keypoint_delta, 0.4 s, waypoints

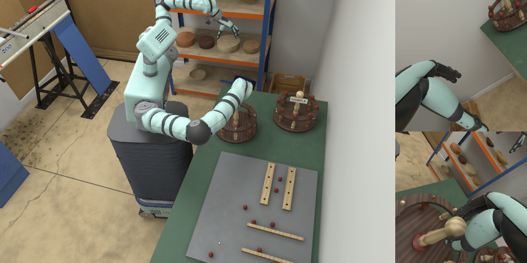R 107 967 1009, 0 100 -1, 3 1 100, 30, tips 13 18 105, 20 61 106, 5 61 106. L 94 868 1438, 0 100 0, -99 0 10, 81, tips 13 10 103, 18 -89 104, 3 -90 105. Base. Camera 2014, -6 75 66, 100 8 0

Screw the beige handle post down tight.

R498500500480500526521499474t501518495i499491498m499492497 L498499499 B500500500
